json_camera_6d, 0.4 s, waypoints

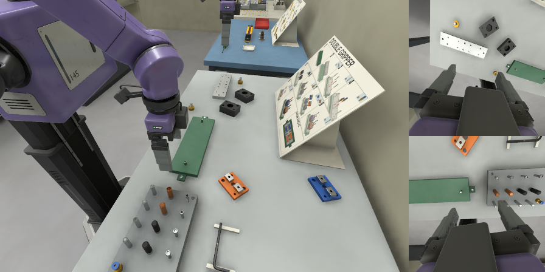R -80 31 454, 0 73 68, -9 68 -73, 94. L 82 -385 742, 0 73 68, -9 68 -73, 94. Base. Camera 471, 0 -73 -68
{"right": {"position": [-0.080, 0.031, 0.454], "rotation": [0.996, 0.058, -0.068, -0.090, 0.678, -0.730], "gripper": 0.094}, "left": {"position": [0.082, -0.385, 0.742], "rotation": [0.996, 0.059, -0.068, -0.090, 0.677, -0.730], "gripper": 0.094}, "base": [0.000, 0.000, 0.000]}

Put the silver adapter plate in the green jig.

{"right": {"position": [-0.080, 0.030, 0.454], "rotation": [0.996, 0.058, -0.069, -0.090, 0.677, -0.731], "gripper": 0.094}, "left": {"position": [0.082, -0.386, 0.742], "rotation": [0.996, 0.058, -0.069, -0.090, 0.677, -0.731], "gripper": 0.094}, "base": [0.000, 0.000, -0.154]}
